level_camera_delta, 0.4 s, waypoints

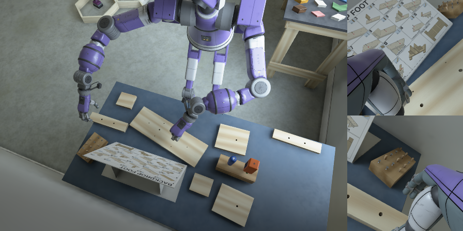R -538 1108 531, 7 100 -2, -36 0 -93, 68, tips 15 5 124, 21 88 126, 4 89 125, -12 89 122. L -75 1116 387, -15 98 -15, 71 21 67, 0, tips 21 -44 80, 17 -48 125, 6 -44 75, -10 -40 66. Base. Camera 1194, -7 91 41, 100 8 0

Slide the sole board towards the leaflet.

R500500500500500500501t500500500i500501500m500500500r500501500 L500518500501501499500t501499500i500500500m500500500r500500500 B500500500
